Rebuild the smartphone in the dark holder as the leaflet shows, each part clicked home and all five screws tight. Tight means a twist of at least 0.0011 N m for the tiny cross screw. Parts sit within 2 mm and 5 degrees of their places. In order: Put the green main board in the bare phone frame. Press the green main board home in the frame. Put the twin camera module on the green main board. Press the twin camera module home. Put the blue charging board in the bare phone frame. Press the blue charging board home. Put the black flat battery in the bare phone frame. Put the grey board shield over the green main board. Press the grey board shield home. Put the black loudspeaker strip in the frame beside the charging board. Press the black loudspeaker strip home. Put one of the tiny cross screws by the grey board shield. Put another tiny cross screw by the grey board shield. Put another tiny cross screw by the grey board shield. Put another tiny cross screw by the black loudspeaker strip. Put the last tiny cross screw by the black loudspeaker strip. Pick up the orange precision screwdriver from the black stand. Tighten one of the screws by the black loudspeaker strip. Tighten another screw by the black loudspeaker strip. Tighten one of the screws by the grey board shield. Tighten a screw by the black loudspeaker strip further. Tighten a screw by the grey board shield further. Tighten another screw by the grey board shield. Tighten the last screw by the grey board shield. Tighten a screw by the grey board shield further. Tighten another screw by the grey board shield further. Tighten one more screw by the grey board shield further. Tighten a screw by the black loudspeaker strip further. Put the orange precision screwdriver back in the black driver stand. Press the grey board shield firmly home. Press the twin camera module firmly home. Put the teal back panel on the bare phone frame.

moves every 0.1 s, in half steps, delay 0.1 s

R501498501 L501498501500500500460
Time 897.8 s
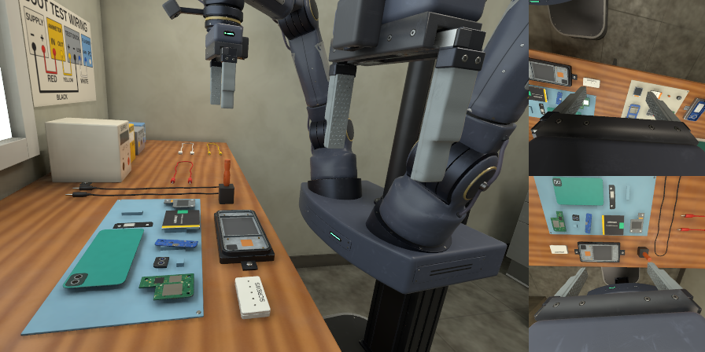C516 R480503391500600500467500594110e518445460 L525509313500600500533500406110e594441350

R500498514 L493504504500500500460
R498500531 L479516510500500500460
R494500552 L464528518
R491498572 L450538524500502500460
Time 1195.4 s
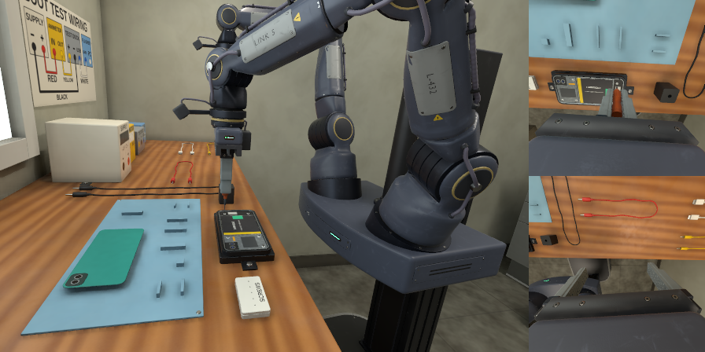C516 R469503486501600500467500594110e545441501 L483545390500600500460500592014e541456347

L501498499499374501500
L504500499499374501500
L504498499500374500500
L503498500500372500500
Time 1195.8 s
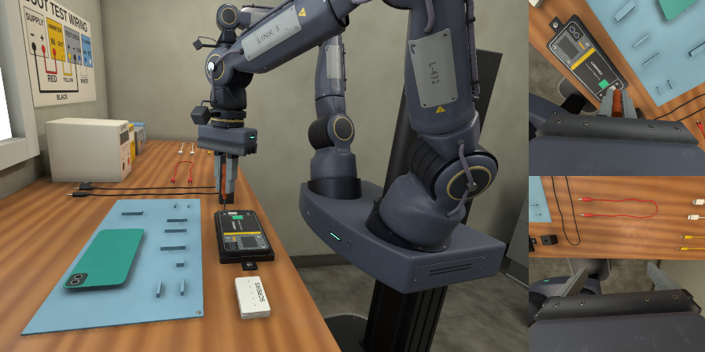C516 R469503486501600500467500594110e545441501 L483545390500600500404500527014e544452353

L501498499500372500500
L503498500500372500500
L503498500500374500500
L501498501500376500500
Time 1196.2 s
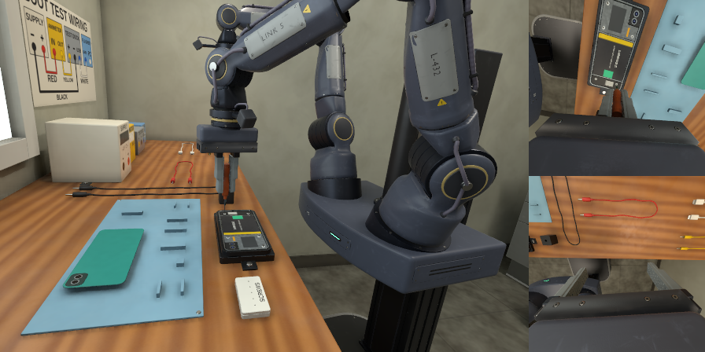C516 R469503486501600500467500594110e545441501 L484545389500600500419500442014e545449359

L503498500500374500500
L503498500500372500500
L503500500500376500500
L501500501499376501500
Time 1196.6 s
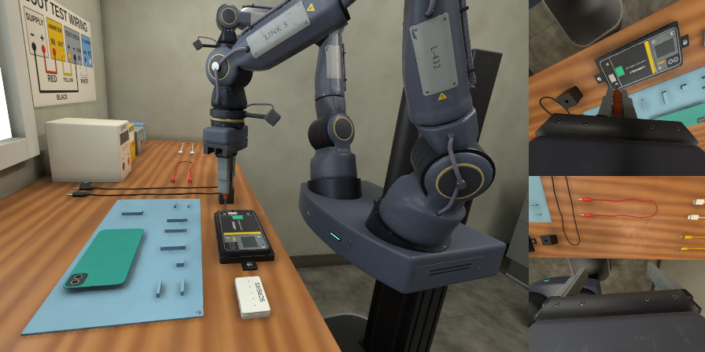C516 R469503486501600500467500594110e545441501 L484545390500600500495500400014e547447365

L503500500499374501500
L503498500500372500500
L503498500501372501500
L500498500501372501500
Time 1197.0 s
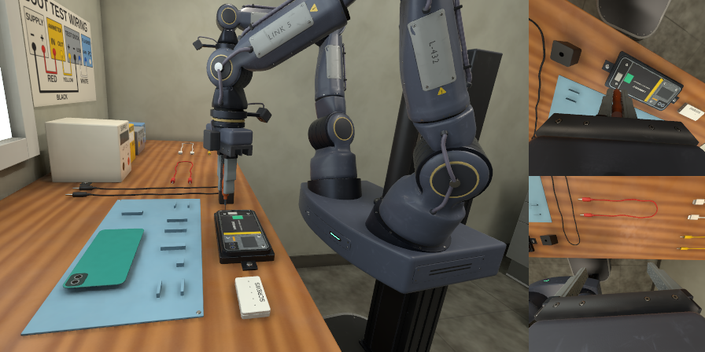C516 R469503486501600500467500594110e545441501 L484545390500600500575500434014e548445373

L503498500500376500500
L501498499500374500500
L501498499500374500500
L501500499500376500500
